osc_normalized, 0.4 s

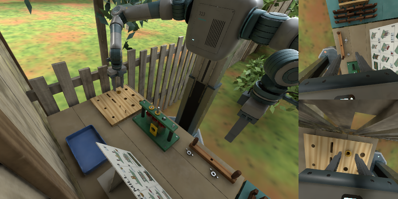R 462 -382 45, 0 0 -100, -100 0 0, 55. L 450 370 295, 0 0 -100, 100 0 0, 58. Base. Camera 896 358 683, -55 -52 -66, -73 67 9

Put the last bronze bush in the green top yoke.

[0.005, 0.009, -0.002, 0.000, 0.000, 0.000, 0.14, 0.000, 0.000, 0.000, 0.000, 0.000, 0.000, 0.10, 0.000, 0.000, 0.000]
